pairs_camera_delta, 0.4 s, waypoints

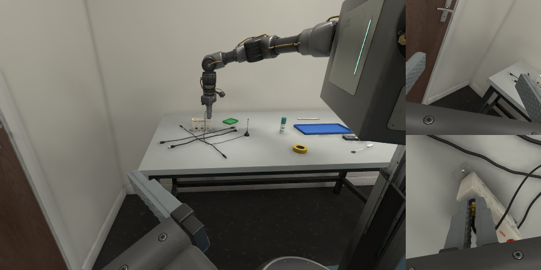R 37 -114 1106, 1 91 41, -41 38 -83, 7. L -102 72 143, -64 -24 73, 74 -44 51, 110. Camera 1232, -1 -92 -40

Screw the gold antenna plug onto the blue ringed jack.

R: position x=+1 y=-1 z=-1 rotation rx=+0.0 ry=+0.2 rz=+0.1 grip=+15 | L: position x=+0 y=+0 z=+0 rotation rx=+0.0 ry=+0.0 rz=+0.0
